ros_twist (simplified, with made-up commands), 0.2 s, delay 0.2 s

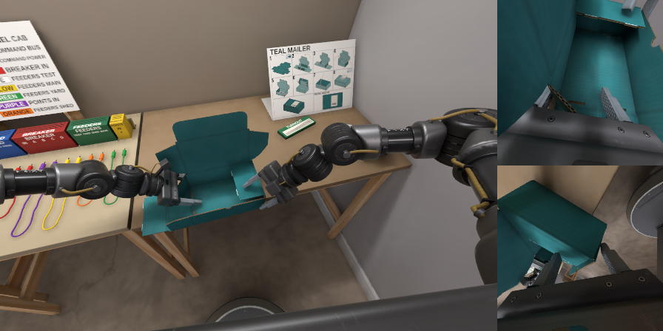R 452 -66 68, 9 65 -75, -66 -53 -54, 74. L 520 128 20, 14 -79 -60, -99 -14 -5, 78. Base. Camera 124 -8 611, 63 -7 -77, -11 -99 0

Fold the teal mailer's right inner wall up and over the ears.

right_twist: {linear: {x: 0.000, y: 0.000, z: 0.000}, angular: {x: 0.00, y: 0.00, z: 0.00}}
right_gripper: {position: 0.074}
left_twist: {linear: {x: 0.000, y: 0.000, z: 0.000}, angular: {x: 0.00, y: 0.00, z: 0.00}}
left_gripper: {position: 0.078}
cmd_vel: {linear: {x: 0.000, y: 0.000}, angular: {z: 0.00}}
